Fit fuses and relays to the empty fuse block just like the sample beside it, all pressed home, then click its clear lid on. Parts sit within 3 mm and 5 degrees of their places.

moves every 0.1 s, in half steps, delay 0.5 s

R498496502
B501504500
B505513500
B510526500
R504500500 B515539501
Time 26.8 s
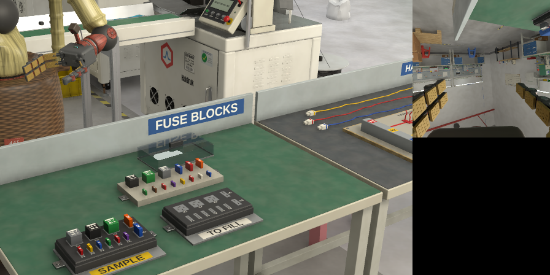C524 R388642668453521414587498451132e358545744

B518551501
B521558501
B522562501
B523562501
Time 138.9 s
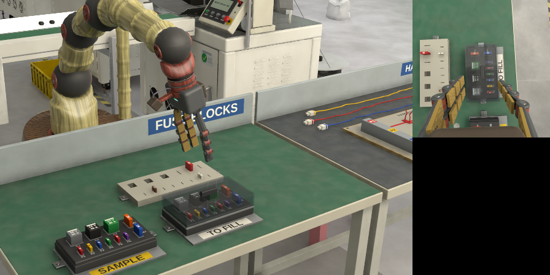C524 R498663602521596516557501418070e429596683

done
